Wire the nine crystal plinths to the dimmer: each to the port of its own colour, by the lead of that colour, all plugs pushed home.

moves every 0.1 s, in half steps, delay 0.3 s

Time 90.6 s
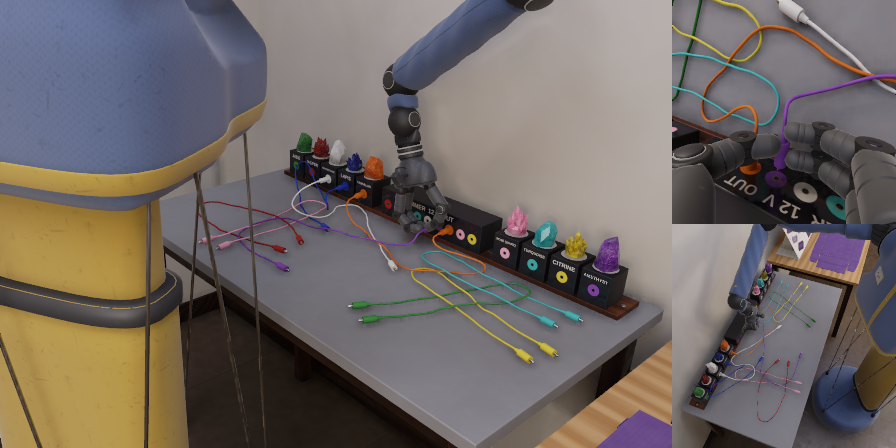C524 R555666625523593471430536562002t500486658i515509660m485512660e585518583

R515496515500498500500t500519488i500485491m500483491
R513496511t500521486i500483489m500481489
R509496509t500523484i500481488m500480488
hold
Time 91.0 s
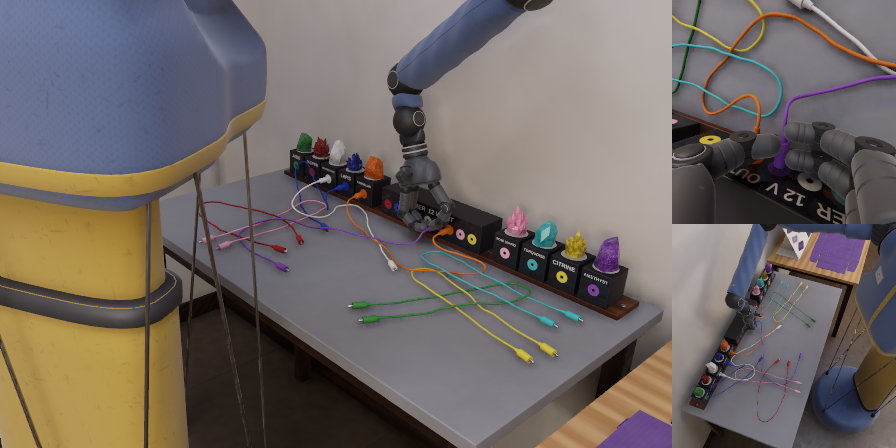C524 R558666627523593471430536562003t500486659i515509660m485512660e584518584

hold
hold
hold
hold
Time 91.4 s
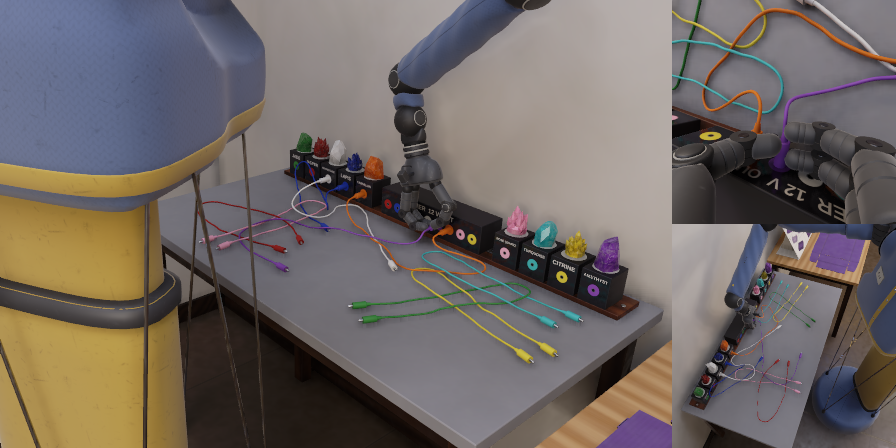C524 R559666627523593471430537561002t500486659i515509660m485512660e584518584

R507496508
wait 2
R505496504
R501496502
Rt500516489i500488492m500486492
Rt500504496i500500497m500498497
Rt500494500i500509500m500507500
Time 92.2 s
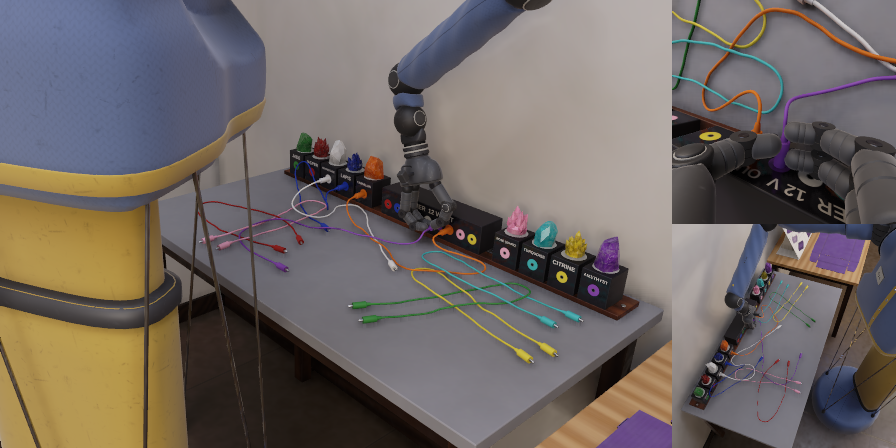C524 R558666627523593471430536561002t500486659i515509660m485512660e584518584

Rt500493501i500510500m500508500
Rt500493501i500509501m500507500
Rt500497500i500504500m500503500
Ri500501500
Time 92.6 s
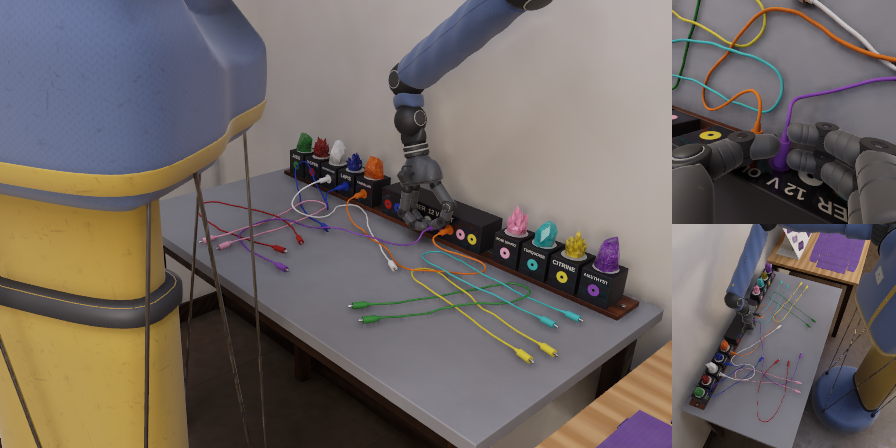C524 R559666628523593471430536561012t500482658i515516660m485517660e584518584

R494494497i500499500
R485482494t500501500
R475470491500496500500
R466464487501478502500
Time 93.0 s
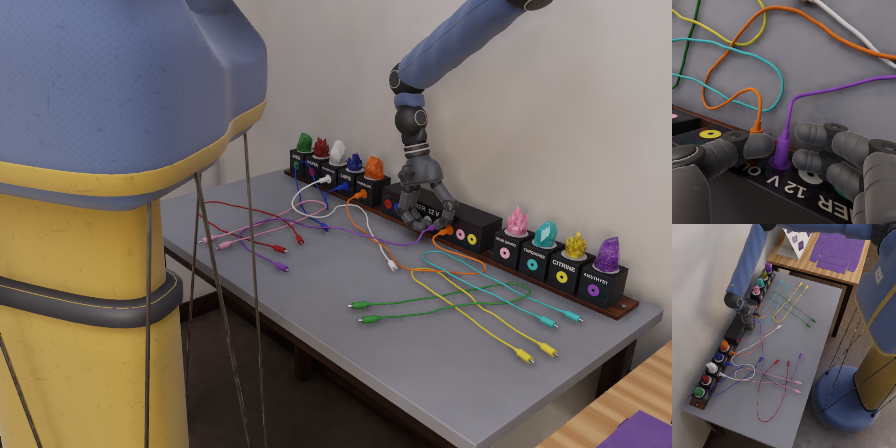C524 R559666628523593471430536561019t500478658i515520660m485520660e584518584

R464464483504454503500
R469468480505436504500e513468491
R474478478503430505500e517472484
R479482477503426505500e522474474
